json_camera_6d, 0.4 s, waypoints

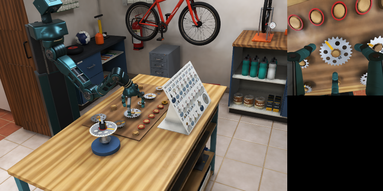R -68 75 1615, 6 89 45, -95 20 -26, 116, tips 0 -66 153, 57 33 153, -57 33 153. Base. Camera 849, -7 -89 -45
{"arm": {"position": [-0.068, 0.075, 1.615], "rotation": [0.319, 0.406, -0.856, -0.946, 0.196, -0.259], "gripper": 0.116, "thumb": [0.000, -0.066, 0.153], "index": [0.057, 0.033, 0.153], "middle": [-0.057, 0.033, 0.153]}, "base": [0.000, 0.000, 0.000]}

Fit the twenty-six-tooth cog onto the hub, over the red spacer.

{"arm": {"position": [-0.067, 0.102, 1.627], "rotation": [0.301, 0.405, -0.863, -0.951, 0.194, -0.241], "gripper": 0.116, "thumb": [0.000, -0.066, 0.153], "index": [0.057, 0.033, 0.153], "middle": [-0.057, 0.033, 0.153]}, "base": [0.000, 0.000, 0.000]}
